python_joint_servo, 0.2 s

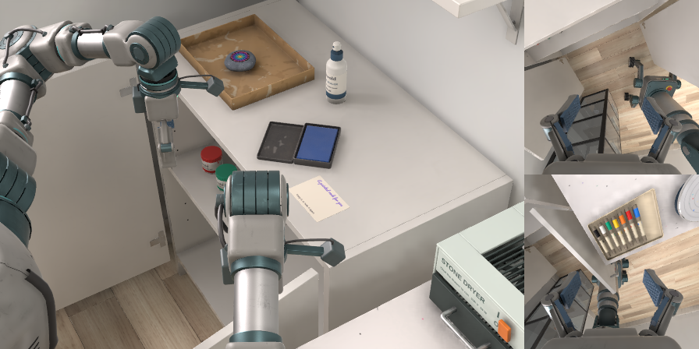R joints 116 23 -74 101 -73 108 -97, 453 -42 965, -2 0 -100, 0 -100 0, 96. L joints 135 92 -97 130 106 -110 41, 333 409 900, -1 0 -100, 0 -100 0, 96. Torso joints 176. Base. Camera 418 -725 1848, 5 74 -67, 99 -11 -4
right.servo_j([2.031, 0.396, -1.290, 1.768, -1.267, 1.879, -1.690])
right.gripper.move(0.096)
left.servo_j([2.362, 1.600, -1.691, 2.260, 1.849, -1.921, 0.711])
left.gripper.move(0.096)
torso.move(0.176)
base.move(0.000, 0.000, 0.000)

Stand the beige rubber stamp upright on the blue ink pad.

right.servo_j([2.047, 0.392, -1.260, 1.783, -1.270, 1.902, -1.667])
left.servo_j([2.365, 1.611, -1.646, 2.272, 1.862, -1.933, 0.715])
torso.move(0.157)
